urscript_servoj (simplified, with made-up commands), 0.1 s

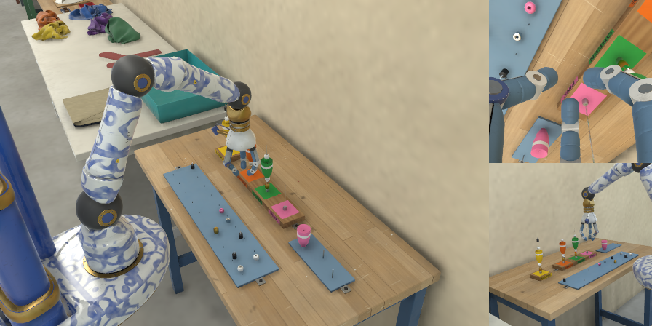R joints 9 21 2 103 -1 56 10, 501 -55 157, 1 0 -100, 96 -28 1, 27, tips 0 -22 146, 19 11 146, -19 11 147. Torso joints 513. Base. Camera -287 -910 979, 56 60 -57, 71 -71 -5
servoj([0.1606, 0.3585, 0.0417, 1.7944, -0.0116, 0.9808, 0.1685])
rq_move(206)
set_thumb([0.000, -0.022, 0.146])
set_index([0.019, 0.011, 0.146])
set_middle([-0.019, 0.011, 0.147])
set_torso([0.513])
set_base([0.000, 0.000, 0.0000])

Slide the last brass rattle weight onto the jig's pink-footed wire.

servoj([0.1718, 0.3053, 0.0246, 1.9678, -0.0074, 0.8722, 0.1924])
rq_move(207)
set_index([0.018, 0.011, 0.146])
